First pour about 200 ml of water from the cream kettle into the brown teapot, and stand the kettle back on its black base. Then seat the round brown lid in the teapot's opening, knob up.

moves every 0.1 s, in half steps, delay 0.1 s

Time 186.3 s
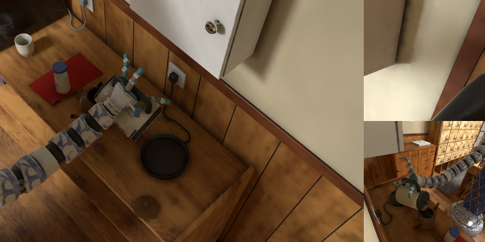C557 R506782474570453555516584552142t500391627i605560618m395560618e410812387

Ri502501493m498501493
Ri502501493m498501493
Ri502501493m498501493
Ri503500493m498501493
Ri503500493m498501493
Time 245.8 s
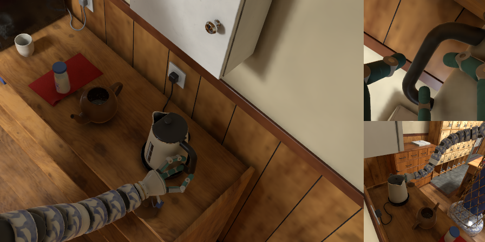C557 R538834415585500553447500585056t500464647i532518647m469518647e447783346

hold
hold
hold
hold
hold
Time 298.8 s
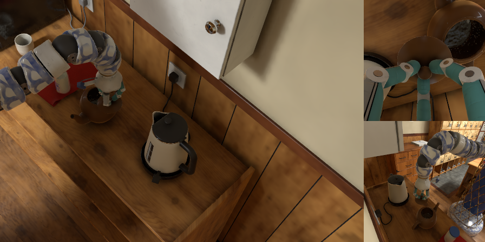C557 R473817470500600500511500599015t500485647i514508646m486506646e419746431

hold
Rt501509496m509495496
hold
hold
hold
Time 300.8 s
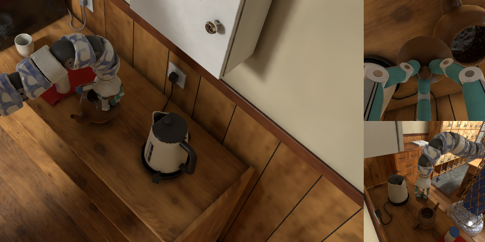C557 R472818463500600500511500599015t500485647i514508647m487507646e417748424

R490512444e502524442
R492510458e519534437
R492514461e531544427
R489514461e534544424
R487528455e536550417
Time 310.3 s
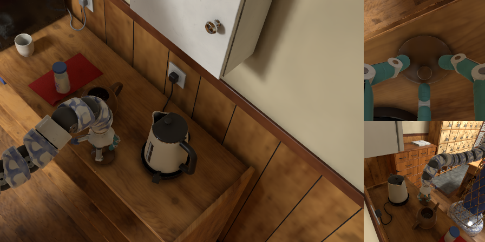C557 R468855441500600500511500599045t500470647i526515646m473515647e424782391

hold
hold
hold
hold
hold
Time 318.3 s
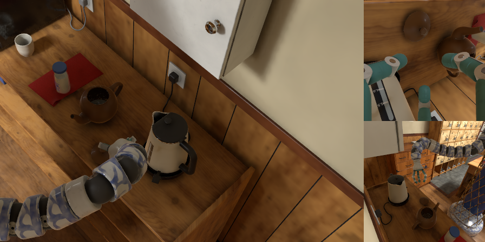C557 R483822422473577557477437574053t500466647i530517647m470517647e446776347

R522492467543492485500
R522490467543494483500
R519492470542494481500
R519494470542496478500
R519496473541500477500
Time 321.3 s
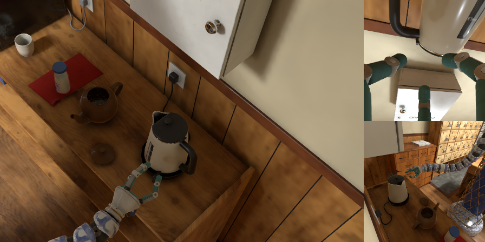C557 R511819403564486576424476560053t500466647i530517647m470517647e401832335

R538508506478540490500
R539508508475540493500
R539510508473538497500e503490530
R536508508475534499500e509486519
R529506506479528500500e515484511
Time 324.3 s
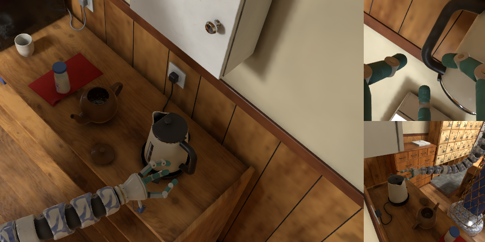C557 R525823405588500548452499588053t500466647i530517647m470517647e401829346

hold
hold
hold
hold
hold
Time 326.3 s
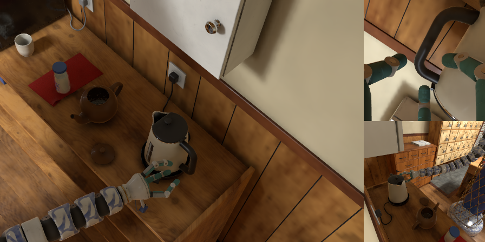C557 R527828408587501549451500587053t500466647i530517647m470517647e408824339

R511510512
R512518513
R515520516
R520520520
R526520523
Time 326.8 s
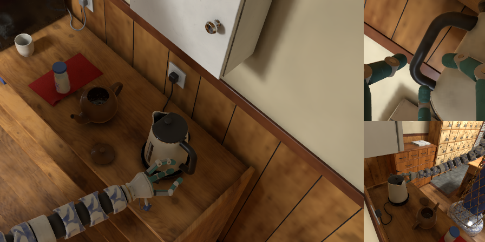C557 R530832411587500549451500587053t500466647i530517647m470517647e413818341

R528514523
R526506520
R520504514
hold
hold
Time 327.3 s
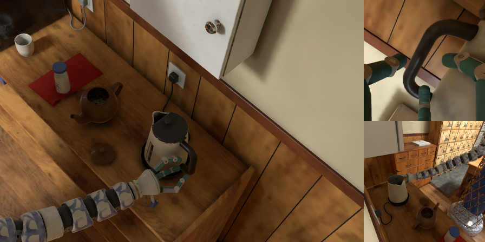C557 R535834414587500549451500587053t500466647i530517647m470517647e417815349

R500496503
hold
hold
hold
hold
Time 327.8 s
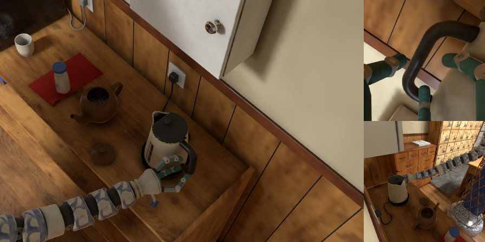C557 R536834415587500549451500587053t500466647i530517647m470517647e417815351

hold
hold
hold
hold
hold
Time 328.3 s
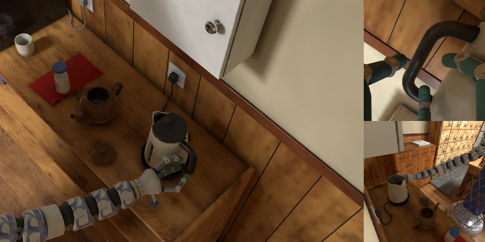C557 R536834415587500549451500587053t500466647i530517647m470517647e417815351

hold
hold
hold
R496498498
hold
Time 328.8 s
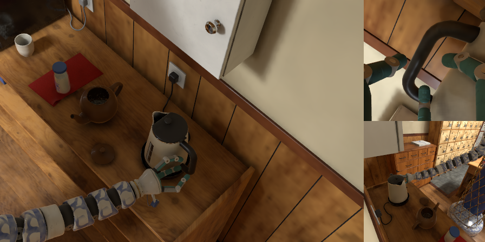C557 R536834415587500548452500587053t500466647i530517647m470517647e417815351

Re501490507
hold
hold
R496498498
R497498500
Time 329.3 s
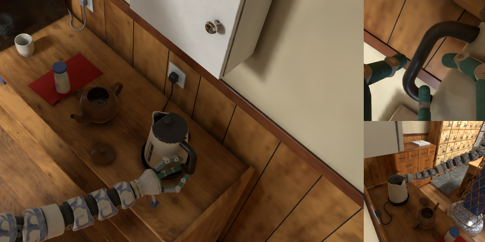C557 R536834414587500549451500587053t500466647i530517647m470517647e417814351

Re499484514
hold
Re498480518
R497492500
hold
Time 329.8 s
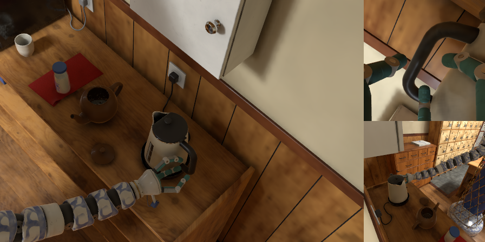C557 R536834414587500549451500587053t500466647i530517647m470517647e417811353

R494500502
R497498500
R497496500
hold
Re502486506
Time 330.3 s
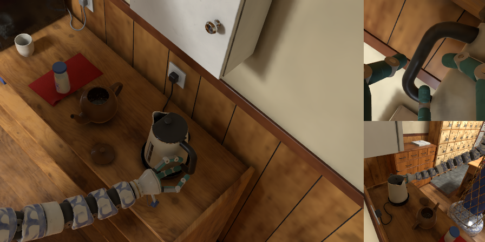C557 R536834415587500548452500587053t500466647i530517647m470517647e417811354

Re504486504
Re504486504
Re505484503
Re507484499
Re509484498
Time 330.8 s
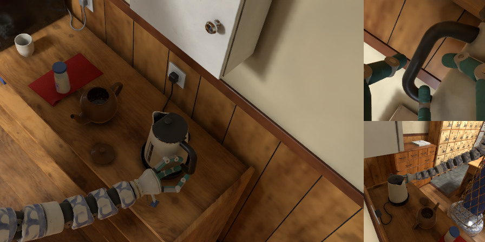C557 R536834415587500548452500587053t500466647i530517647m470517647e417811354

Re509482495
Re512482492
Re515480490
Re515480487
Re518478484
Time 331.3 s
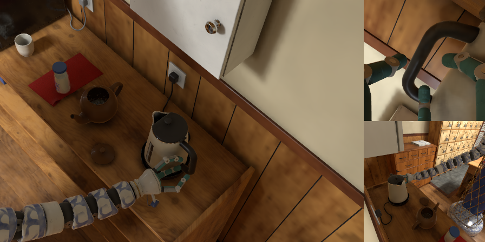C557 R536834415587500548452500587053t500466647i530517647m470517647e417811354

Re520478480
Re521476479
Re523474474
Re526474472
Re529472469
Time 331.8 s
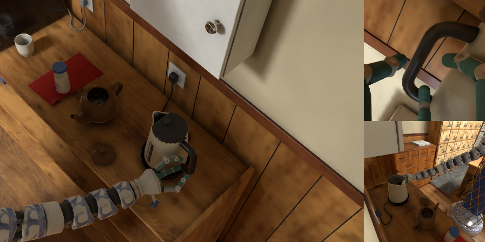C557 R536834415587500548452500587053t500466647i530517647m470517647e417811354

Re530470465
Re533468462
Re536468460
Re539466457
Re541464453
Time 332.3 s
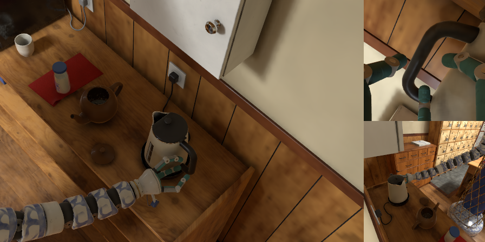C557 R536834415587500548452500587053t500466647i530517647m470517647e417811354

Re544460450
Re547458447
Re551456443
Re554454441
Re557450438
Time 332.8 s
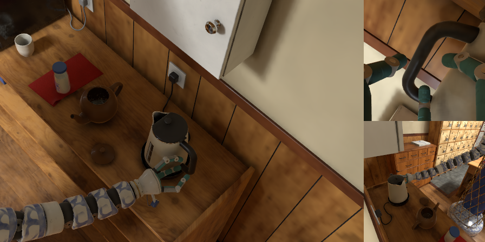C557 R536834415587500548452500587053t500466647i530517647m470517647e417811354

Re562448434
Re565444431
Re571442429
Re572438428
Re568442432
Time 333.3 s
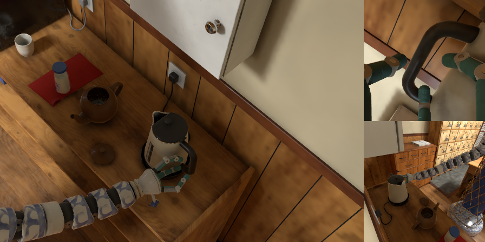C557 R536834415587500548452500587053t500466647i530517647m470517647e417811354

Re565444434
Re562448437
Re557450441
Re554452444
Re551454446
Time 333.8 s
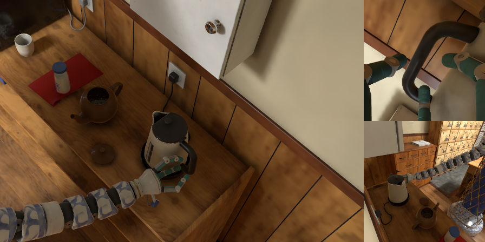C557 R536834415587500548452500587053t500466647i530517647m470517647e417811354

Re548456449
Re545458452
Re542460454
Re541460456
R499496501e539462463
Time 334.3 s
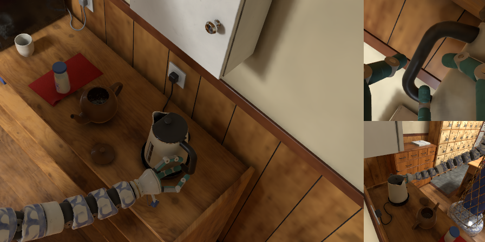C557 R536834415587500548452500587053t500466647i530517647m470517647e417811354

R508496506e538468482
R519496512e536472513
R537496521e524470599
R552498534e560490543
R561504545e547504586
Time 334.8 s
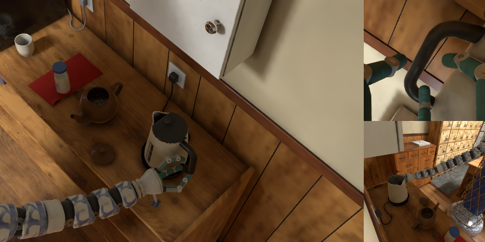C557 R539835415588501548452501588053t500466647i530517647m470517647e418810360

R564490548501498499500e599480494
R563484543e602472482
R552480529t500508500i493496500m507496500e578488482
R536484522t500513500i490494500m511494500e565480477
R519494512t500513500i489494500m511494500e553482469
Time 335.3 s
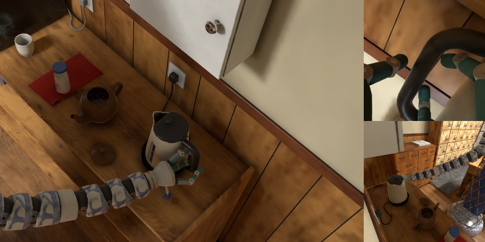C557 R549834423589501545455500589042t500472647i525514647m475515647e426815368

Rt500513500i489494500m511493500e543480464
R505500503t500504498i495497498m505497498e540472464
Rt500512495i485492493m515491493e539470465
R504502504t500504499i495497498m505497498e539468468
Rt500511496i488493494m512493494e540466467
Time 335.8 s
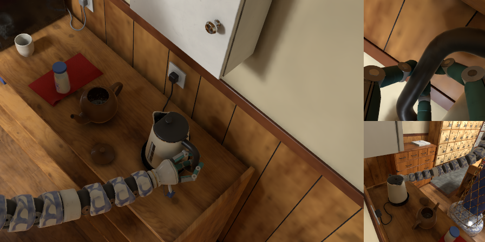C557 R550833423589501545455500589011t500485645i510507643m489507644e426817367

R504500504t500517491i483490489m518489488e540466467
Rt500518490i482489487m519488486e540468467
R507500505t500514493i488492492m512491492e541470468
R508502506t500509496i492496495m508495495e543468470
R514502509t500507497i494498497m506496497e548468473
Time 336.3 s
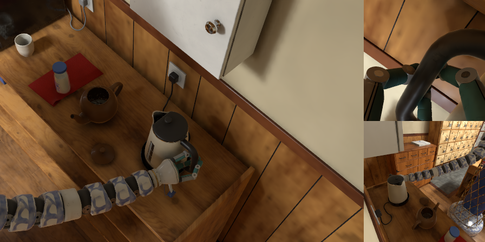C557 R551834423589501545455500589000t500490643i506502641m494504641e427818368

R519502512t500506498i495498498m506497498e573442456
R526502514t500504499i497499499m504498499e561468478
R534502520t500503499i498500500m503498499e575460476
R544502525t500502500i499500501m501499500e582462486
R551502530t500501500i501501501m499500501e587466492
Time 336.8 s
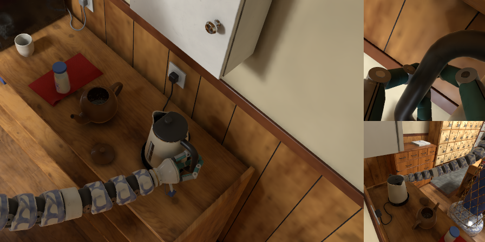C557 R551834423590501544456500590000t500490644i507503642m494504643e427818368

R559500533503488500500t500499501i502502502m498501502e594460497
R562502533502494506500t500488503i512508504m488507504e595450501
R565506531506498513500t500471503i526516504m474515504e601432499
R565502528507502520500t500461501i532519503m466520502
R559496525509504525500i531516501m471517500e581432503
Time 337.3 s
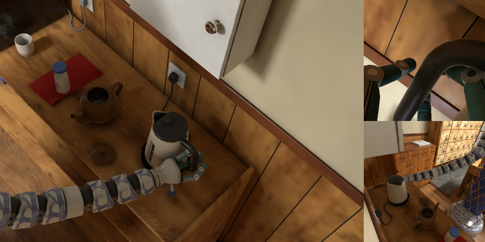C557 R553835424591503542459499591033t500472648i516512646m478513647e428819370

R551502519508506527500t500483499i535516498e557456516
R536502511509508525500i537515496m488504499e565378507
R520502501507510520500i539513495m484501499e545380505
R507500507507508520500t500499500i541507494m480501499e538376506
R501500510509510519500i541504493m475501498e540382499
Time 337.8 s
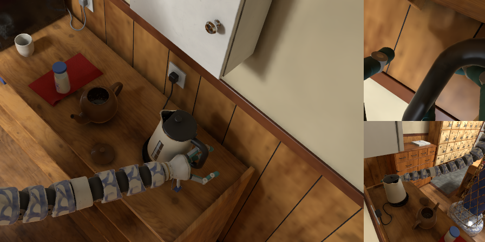C557 R561836425592516536465491593077t500448647i534535647m473529647e435814376

R499504511512508519500i536501492m470499497e543396491
R498510515i536502492m465499496e543414488
Ri536503491m461498495e543428485
Ri538503491m457499494e543432483
Ri539503491m454499493e543432483
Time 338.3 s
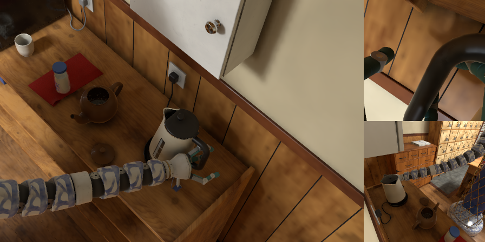C557 R561836424592519535467490594075t500448647i536531646m476529647e435809377

R499508514i540502491m450500491e542434481
R499506511508506509500i542502491m448500490e541434480
Ri543501490m448499489e538436477
R498500507i545501490m449498489e537438475
Ri546500489m449497489e536440474
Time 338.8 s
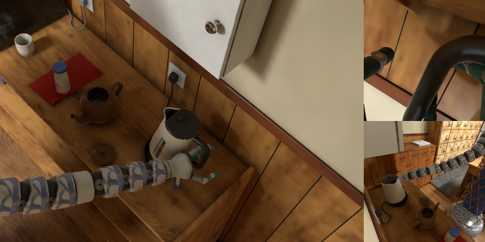C557 R561837426591520536466486593075t500448647i533529647m472529647e435808378

Ri547500489m449496488e534440472
Ri548499489m448495488e534442472
R497498503i548498489m447494488
Ri549497488m446494488
Rm446493488
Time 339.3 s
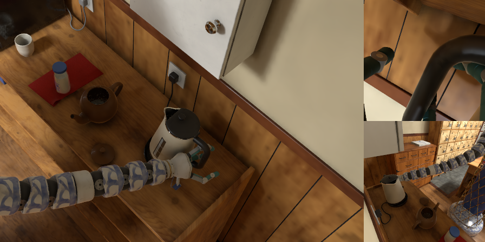C557 R561837426592521535468486594075t500448647i533529647m471528647e435809378

Rt500497500i513500499m483503499
Rt500483500i524507499m472509499
Rt500464494i541516494m456518494
Rt500452484i556524487m442523486
Rt500461482i558523481m443520482
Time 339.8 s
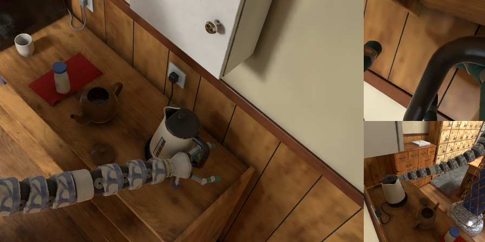C557 R561837426592521533469486594118t500415642i541538651m458542650e435810378

Rt500477486i551517481
Rt500489492i546511476m454508477
Ri548510471m453505473
Ri551510464m450505467
Ri556512457m446505461
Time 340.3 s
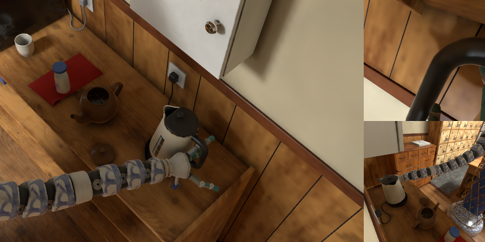C557 R561837425593520532470487594142t500399634i558550649m441557647e434811377

Ri555511453m448503458
Rt500495495i546505459m454499463
Rt500499497i543502462m454497463
Rt500500499i543500464m456494467
Ri541498466m456492467
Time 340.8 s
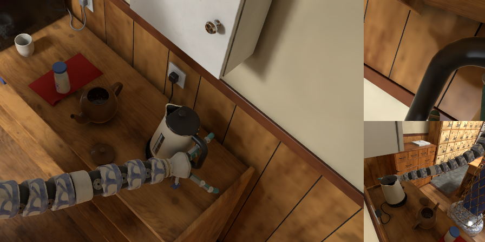C557 R561836425592520533469486594142t500392628i571557643m432561643e434810378

Ri541497466m459489471
Ri538494470m458488469
Ri539494469m458486471
Ri539493468m456488468
Ri539491471m456488467
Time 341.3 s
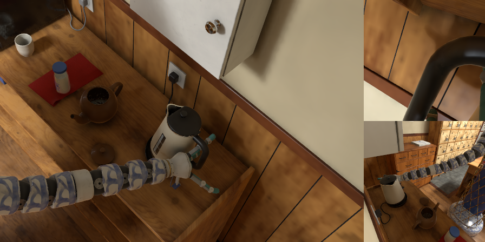C557 R561837426591521535468485593142t500391627i571553645m431556645e435808379

Ri541494467m456489467
Ri542494466m457490467
Ri543494465m458491467
Ri543494465m458491467
Ri544493465m458491467
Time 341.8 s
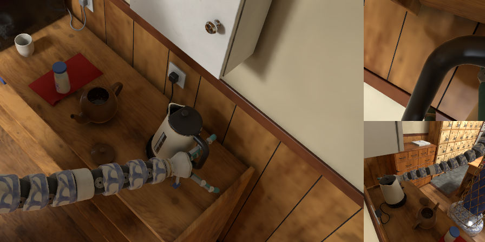C557 R561837426591521535468484593142t500391627i570551646m430554645e436807380

Ri544493465m457491467
Ri544493465m457491467
Ri544493465m457491467
Ri544493465m457491467
Ri544493465m457491467
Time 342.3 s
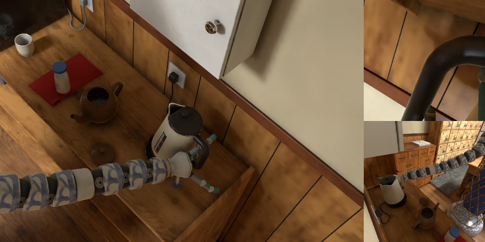C557 R561837426591521535468484593142t500391627i570551646m430553645e436807380

Ri544493465m457491467
Ri544493465m457491467
Ri544493465m457491467
Ri544493465m457491467
Ri544493465m457491467
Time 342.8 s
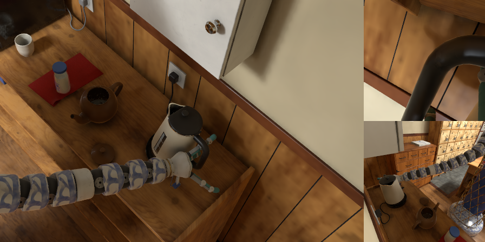C557 R561837426591521535468484593142t500391627i570551646m430553645e436807380

Ri544493465m457491467
Ri544493465m457491467
Ri544493465m457491467
Ri544493465m457491467
Ri544493465m457491467
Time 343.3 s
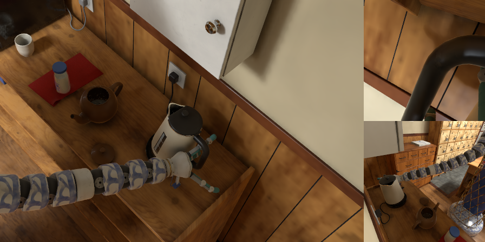C557 R561837426591521535468484593142t500391627i570551646m430553645e436807380

Ri544493465m457491467
Ri544493465m457491467
Ri544493465m457491467
Ri544493465m457491467
Ri544493465m457491467
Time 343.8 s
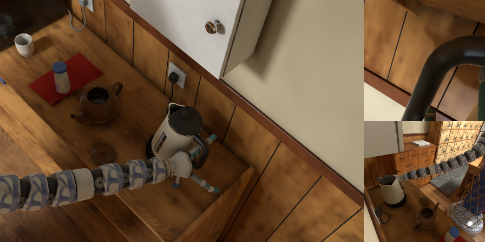C557 R561837426591521535468484593142t500391627i570551646m430553645e436807380

Ri544493465m457491467
Ri544493465m457491467
Ri544493465m457491467
Ri544493465m457491467
Ri544493465m457491467
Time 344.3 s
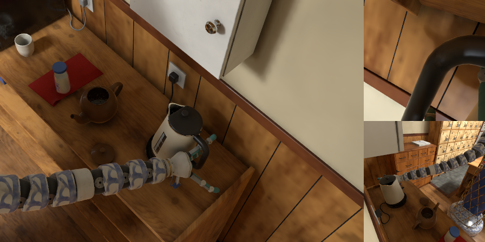C557 R561837426591521535468484593142t500391627i570551646m430553645e436807380

Ri544493465m457491467
Ri544493465m457491467
Ri544493465m457491467
Ri544493465m457491467
Ri544493465m457491467
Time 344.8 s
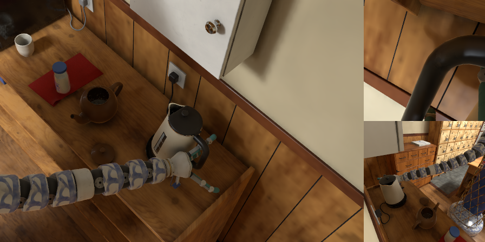C557 R561837426591521535468484593142t500391627i570551646m430553645e436807380

Ri544493465m457491467
Ri544493465m457491467
Ri544493465m457491467
Ri544493465m457491467
Ri544493465m457491467
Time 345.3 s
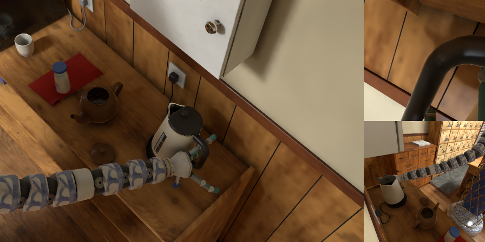C557 R561837426591521535468484593142t500391627i570551646m430553645e435807379

Ri544493465m457491467
Ri544493465m457491467
Ri544493465m457491467
Ri544493465m457491467
Ri544493465m457491467
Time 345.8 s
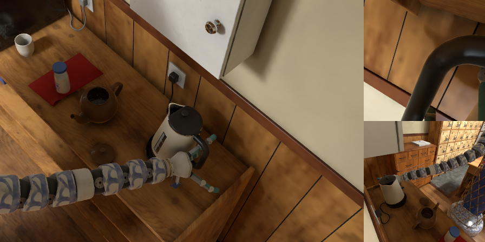C557 R561837426591521535468484593142t500391627i570551646m430553645e435807379

Ri544493465m457491467
Ri544493465m457491467
Ri544493465m457491467
Ri544493465m457491467
Ri544493465m457491467
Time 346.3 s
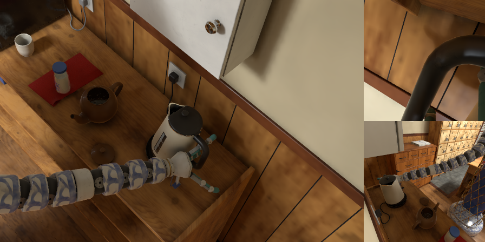C557 R561837426591521535468484593142t500391627i570551646m430553645e435807379

Ri544493465m458491467
Ri544493465m457491467
Ri544493465m457491467
Ri544493465m457491467
Ri544493465m457491467
